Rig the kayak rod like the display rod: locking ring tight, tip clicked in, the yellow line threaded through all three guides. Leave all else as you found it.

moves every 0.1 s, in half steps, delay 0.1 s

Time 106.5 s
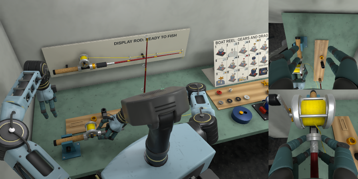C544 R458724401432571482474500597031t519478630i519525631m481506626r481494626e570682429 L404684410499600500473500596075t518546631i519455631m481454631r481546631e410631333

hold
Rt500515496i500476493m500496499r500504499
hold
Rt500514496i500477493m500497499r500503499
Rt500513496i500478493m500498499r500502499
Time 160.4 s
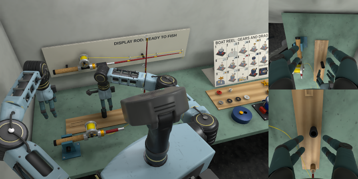C544 R459721447500600500474500597049t518467631i519532631m481532631r481468631e533669427 L403684409499600500473500596075t518546631i519455631m481454631r481546631e410631333

R501502498
hold
Rt500501500i500499500m500499500r500501500
R501508498t500504499i500494499m500494499r500505499
R501522498t500512497i500482496m500482496r500518496
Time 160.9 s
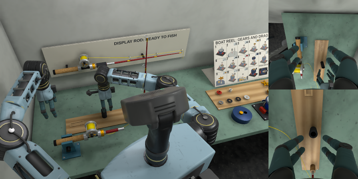C544 R459722447500600500474500597047t518468631i519531631m481531631r481469631e533669427 L403684409499600500473500596075t518546631i519455631m481454631r481546631e410631333

R501542498t500506499i500492499m500492499r500508499
R501558498t500513497i500482495m500482495r500518495
R501558498500500500500t500495502i500508502m500508502r500492502e492520493
R504548498
R504534498t500492502i500513503
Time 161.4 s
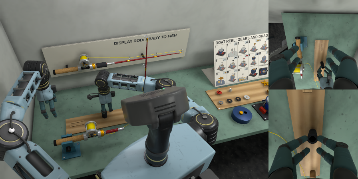C544 R459732447500600500474500597033t518474631i519523630m481522630r481478630e533673426 L403684409499600500473500596075t518546631i519455631m481454631r481546631e410631333

R503516500i500507501
Rt500499500i500502500
hold
hold
hold
Rt500501500i500499500m500499500r500501500
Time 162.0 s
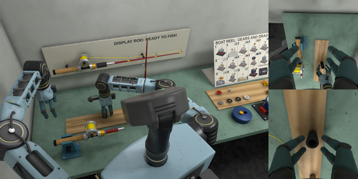C544 R459734447500600500474500597042t518471631i519529631m481528631r481471631e533674426 L403684409499600500473500596075t518546631i519455631m481454631r481546631e410631333

Rt500512500i500488500m500488500r500512500
hold
Rt500512500i500488500m500488500r500512500
Rt500504499i500494499m500494499r500506499
Rt500509496i500485494m500487494r500513494
Rt500516492i500475488m500479489r500521489
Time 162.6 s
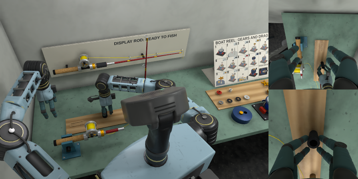C544 R459734447500600500474500597024t518481632i519521632m481516631r481484631e533674426 L403684409499600500473500596075t518546631i519455631m481454631r481546631e410631333

Rt500518492i500472486m500477488r500522488
Rt500520492i500470486m500482491r500518491
Ri500470485
Ri500469485m500485492
Rt500520492i500469484m500484491r500516491
Ri500468484m500483490r500517490
Re494512495
Re494530489
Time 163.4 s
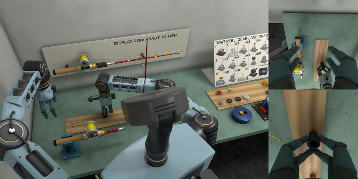C544 R459734447500600500474500597020t518483630i519519631m481505626r481495626e533674426 L403684409499600500473500596075t518546631i519455631m481454631r481546631e410631333

Re490546484
Re487556478
Re485556474
R503498497e484550473
R503486497
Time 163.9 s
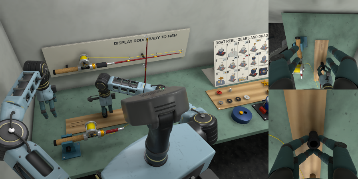C544 R459734447500600500474500597020t518483630i519519631m481505626r481495626e531684422 L403684409499600500473500596075t518546631i519455631m481454631r481546631e410631333

R505470494
R510444488500500503500
R520424480499500507500
R541418464496500517500
R569424448491500529500e610514532
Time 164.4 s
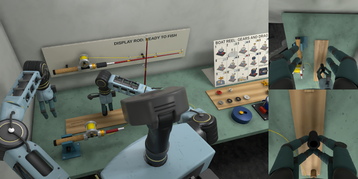C544 R460725445497600500474500597020t518483630i519519631m481505626r481495626e535686423 L403684409500600500473500596075t518546631i519455631m481454631r481546631e410631333

R597438428487500542500e656530527
R617450416485500551500
R623464413483500557500
R619478418480498560500e702544450
R601496432479498561500e699532426
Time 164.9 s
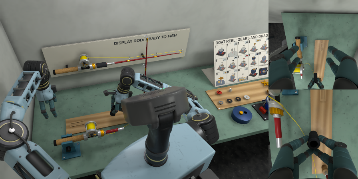C544 R479713431465593492475498597020t518483630i519519631m481505626r481495626e572694423 L404684409500600500473500596075t518546631i519455631m481454631r481546631e410631333

R587512446479498564500e693512405
R574524458479498567500
R565532464481498568500
R563534467482500569500e625484378
R559536472482500569500
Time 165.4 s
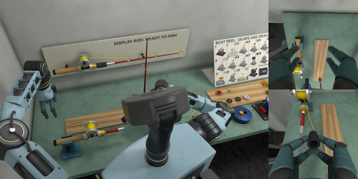C544 R495716421428566479473500596020t518483630i519519631m481505626r481495626e607693402 L404684409500600500473500596075t518546631i519455631m481454631r481546631e410631333

R549540474482502569500
R537542476481504568500
R515544473482504567500
R495542472483504562500
R484532473487502552500
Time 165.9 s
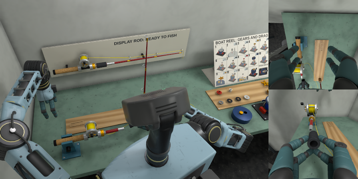C544 R502723415406522474473500596020t518483630i519519631m481505626r481495626e608709375 L404684409499600500473500596075t518546631i519455631m481454631r481546631e410631333

R481522479491500537500
R488512487494500522500
R494506492
hold
hold
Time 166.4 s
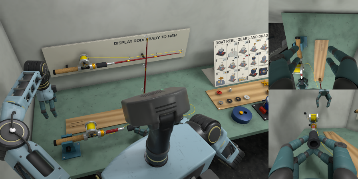C544 R499726412403500474474500597020t518483630i519519631m481505626r481495626e602715369 L404684409499600500473500596075t518546631i519455631m481454631r481546631e410631333

hold
R498498499
R494496498
R490494496500502500500
R488492495
R487494494
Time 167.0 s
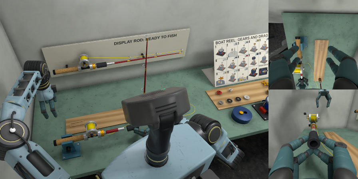C544 R498726412403500475475500597020t518483630i519519631m481505626r481495626e602716369 L404684409499600500473500596075t518546631i519455631m481454631r481546631e410631333

R487496494
R485498495t500519492i500468482
R485498495
R487498494
R487498494
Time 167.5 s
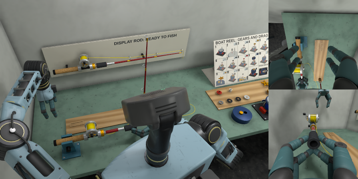C544 R495725411403500475475500597020t518482630i519519630m481505626r481495626e601716369 L404684409499600500473500596075t518546631i519455631m481454631r481546631e410631333

R487498494
R501498498
hold
hold
hold
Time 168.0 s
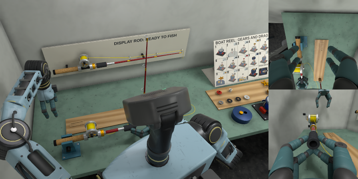C544 R495725411403500475475500597020t518482630i519518630m481505626r481495626e600716369 L404684410499600500473500596075t518546631i519455631m481454631r481546631e410631333

hold
R500500497
hold
R497500497
R495500496
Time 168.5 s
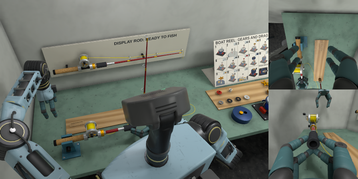C544 R495725411403500475475500597020t518482630i519518630m481505626r481495626e600717369 L404684409499600500473500596075t518546631i519455631m481454631r481546631e410631333

hold
R495498496
hold
hold
R494498498
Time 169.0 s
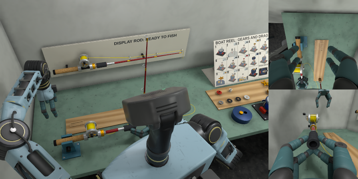C544 R495725411403500475475500597020t518482630i519518630m481505626r481495626e600717369 L404684410499600500473500596075t518546631i519455631m481454631r481546631e410631333

hold
R498500496
R503500497
R503498497
R497498497
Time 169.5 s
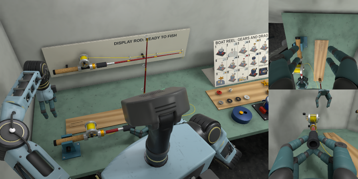C544 R494726411403500475475500597020t518482630i519518630m481505626r481495626e600717369 L403684409499600500473500596075t518546631i519455631m481454631r481546631e410631333

R495498496
R493500496
R493500496
R493500496
R493498496
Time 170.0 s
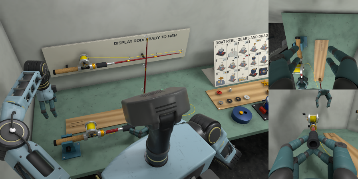C544 R493725411403500475475500597020t518482630i519518630m481505626r481495626e599717370 L404684409499600500473500596075t518546631i519455631m481454631r481546631e410631333

R494498495
R494498495
R494500495
R493500496
R493500496
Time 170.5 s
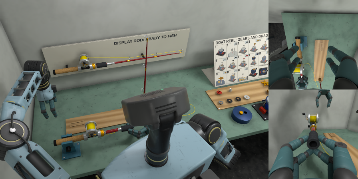C544 R491725410403500475475500597020t518482630i519518630m481505626r481495626e599718370 L404684409499600500473500596075t518546631i519455631m481454631r481546631e410631333

R493498496
R493498496
R493498496
R494498495
R494500495
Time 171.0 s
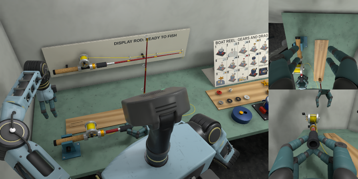C544 R490725410403500475475500597020t518482630i519518630m481505626r481495626e598718370 L404684409499600500473500596075t518546631i519455631m481454631r481546631e410631333

R494500495
R493500496
R493498496
R493498496
R493498496
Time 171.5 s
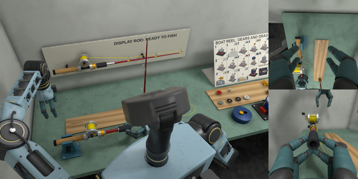C544 R488725409403500475475500597020t518482630i519518630m481505626r481495626e597719371 L404684409499600500473500596075t518546631i519455631m481454631r481546631e410631333

R494500495
R494500495500502500500
R494500495
R493498496
R493498496500500500500
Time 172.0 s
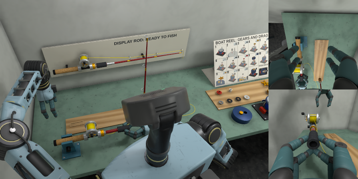C544 R487725409403500476476500597020t518482630i519519630m481505626r481495626e597719371 L404684410499600500473500596075t518546631i519455631m481454631r481546631e410631333

hold
R495500496499500502500
R495500496
R494500498
R493498496
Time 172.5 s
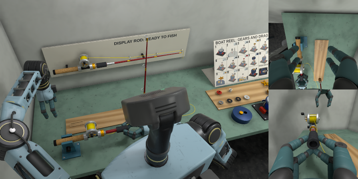C544 R486725409403499476476501597020t518482630i519518630m481505626r481495626e596720371 L404684409499600500473500596075t518546631i519455631m481454631r481546631e410631333

R493498496
R493498496
R494498498
R495500496
R495500496
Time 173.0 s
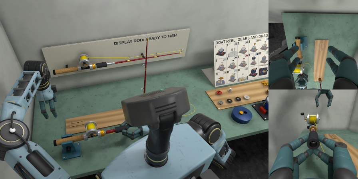C544 R484725408403499476476501597020t518482630i519518630m481505626r481495626e595720371 L404684409499600500473500596075t518546631i519455631m481454631r481546631e410631333

R493500496
R493498496
R493498496
R493498496
R493498496
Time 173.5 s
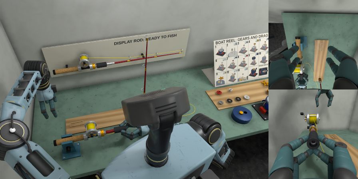C544 R483725408403499476476501597020t518482630i519518630m481505626r481495626e594720371 L404684409499600500473500596075t518546631i519455631m481454631r481546631e410631333

R493500496
R493500496
hold
R495498496
R494498495
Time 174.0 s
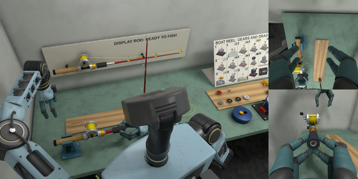C544 R481725408403499476476501597020t518482630i519518630m481505626r481495626e593721372 L404684409499600500473500596075t518546631i519455631m481454631r481546631e410631333

R493498496
R493500496
R493500496
R493500496
R493498496
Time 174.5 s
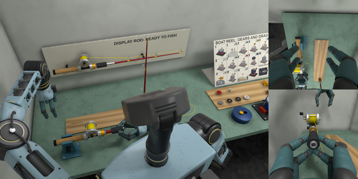C544 R479725407403499476476501597020t518482630i519518630m481505626r481495626e592721372 L404684409499600500473500596075t518546631i519455631m481454631r481546631e410631333

R494498498
R494498498
R494500498
R493500496
R494500495
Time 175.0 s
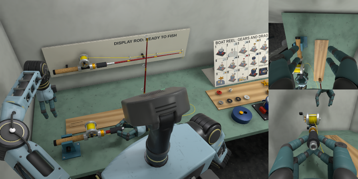C544 R478725407403499476476501597020t518482630i519518630m481505626r481495626e591722373 L404684409499600500473500596075t518546631i519455631m481454631r481546631e410631333

R494498495
R493498496
R493498496
R494500498
R494500498
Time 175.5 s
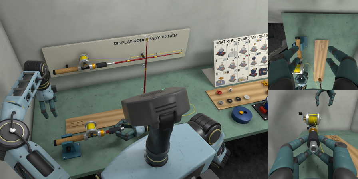C544 R476725406403499476476501597020t518482630i519518630m481505626r481495626e590722373 L404684409499600500473500596075t518546631i519455631m481454631r481546631e410631333

R495498496
R497498497
hold
hold
hold
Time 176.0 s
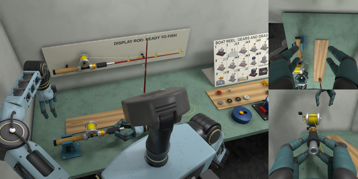C544 R475725406403499476476501597020t518482630i519518630m481505626r481495626e590722373 L404684409499600500473500596075t518546631i519455631m481454631r481546631e410631333

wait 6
R495500496503498500500
R492500493
R488500492
R485500493501498498500
R485500493
R488500492
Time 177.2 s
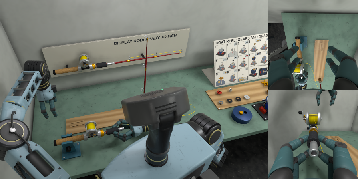C544 R473725405403500475475500597020t518482630i519519630m481505626r481495626e588723374 L404684410499600500473500596075t518546631i519455631m481454631r481546631e410631333

hold
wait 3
R498498496
hold
hold
hold
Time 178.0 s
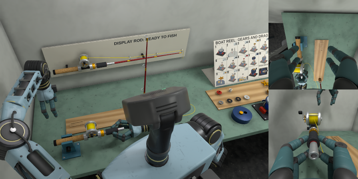C544 R473725405403500474474500597020t518482630i519519630m481505626r481495626e588723374 L404684410499600500473500596075t518546631i519455631m481454631r481546631e410631333

R498500496t500512496i500480492m500490495r500510495 Lt500490500i500509500m500509500r500491500
Rt500502499i500496499m500498499r500502499 Lt500488500i500511500m500511500r500488500
Rt500498500i500502500m500502500r500498500 Lt500489500i500511500m500511500
Rt500496500i500503500m500504500r500496500 Lt500496500i500506500m500506500
Rt500492500i500507500m500513501r500487501 Lt500498500i500502500m500502500r500498500
Rt500484500i500516500m500522503r500479503 Lt500494499i500508499m500508499r500492499
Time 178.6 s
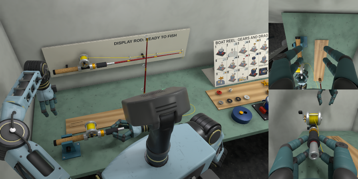C544 R473725405403500474474500597027t518479630i519522630m481508627r481492627e588723374 L404684409499600500473500596053t518534631i519465631m481465631r481535631e410631333

Rt500489501i500514501m500521504r500479504 Lt500499500i500502500m500502500r500499500
Ri500507501m500516503r500484503
Ri500501500 Li500498500r500502500
Rm500505501r500495501 Lm500499500
hold
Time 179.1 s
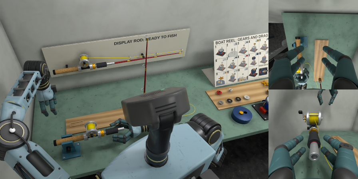C544 R473725405403500474474500597051t518467631i519534631m481531631r481469631e588723374 L404684409499600500473500596049t518533631i519468631m481468631r481533631e410631333

hold
Rm500501500
hold
R503498500
R511498502
R529498506
R553500512
R578496517501500498500
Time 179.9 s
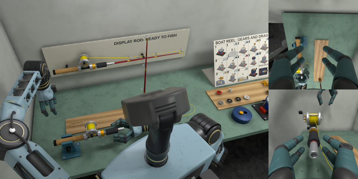C544 R475725406403500474474500597050t518467631i519533631m481533631r481468631e590722374 L403684409499600500473500596050t518533631i519467631m481467631r481533631e410631333

R596492520501500496500
R606480521504500490500
R612464520506500481500
R615448517507498474500
R616436513509498468500
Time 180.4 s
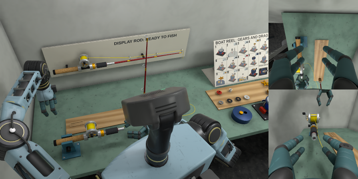C544 R495722411403508475475500597050t518467631i519533631m481533631r481468631e606712371 L404684409500600500473500596050t518533631i519467631m481467631r481533631e410631333

R613430508509498465500
R608430506510498464500
R594438505509498468500
R574452503507498474500
R550468501504498483500
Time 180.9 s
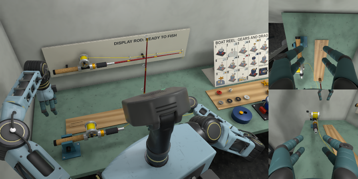C544 R517710413408532476474499597050t518467631i519533631m481533631r481468631e619697369 L404684409499600500473500596050t518533631i519467631m481467631r481533631e410631333

R528482501
hold
hold
hold
hold
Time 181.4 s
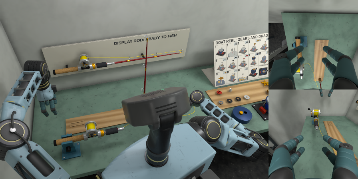C544 R522707413411537475473500596050t518467631i519533631m481533631r481468631e620696368 L404684409499600500473500596050t518533631i519467631m481467631r481533631e410631333

hold
hold
R497498497
hold
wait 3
B499493492
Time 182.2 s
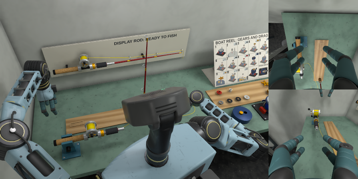C544 R522707413410537475473500596050t518467631i519533631m481533631r481468631e620696368 L404684409499600500473500596050t518533631i519467631m481467631r481533631e410631333

B496480478
R506500500500500500500 B494467463
B492460456
B493462459
B495473471
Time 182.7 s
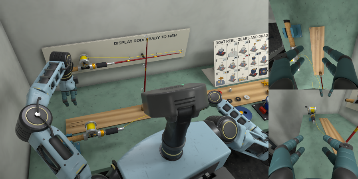C544 R550707419408537487485500599050t518467631i519533631m481533631r481468631e640696361 L432684429499600499485500599050t518533631i519467631m481467631r481533631e428631352

B498489487
hold
hold
hold
hold
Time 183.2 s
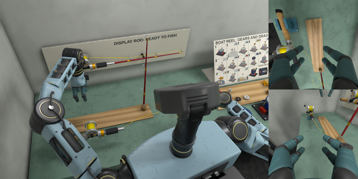C544 R552706418408538489487500599050t518467631i519533631m481533631r481468631e643696360 L434685431500600500487500599050t518533631i519467631m481467631r481533631e431631355

hold
hold
hold
R495498496
hold
